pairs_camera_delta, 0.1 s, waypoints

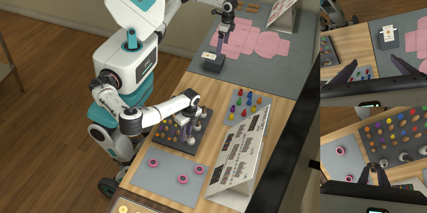R 118 143 1437, -3 70 71, 76 -44 47, 26. L 356 -340 1735, -2 70 71, 44 -63 63, 128. Base. Camera 1223, 2 -70 -71

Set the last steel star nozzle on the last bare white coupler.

R: position x=+15 y=-7 z=+11 rotation rx=-0.1 ry=+1.0 rz=+0.2 grip=-26 | L: rotation rx=-0.1 ry=+0.0 rz=+0.0 | base forward=+0 left=+0 turn_left=+0.0
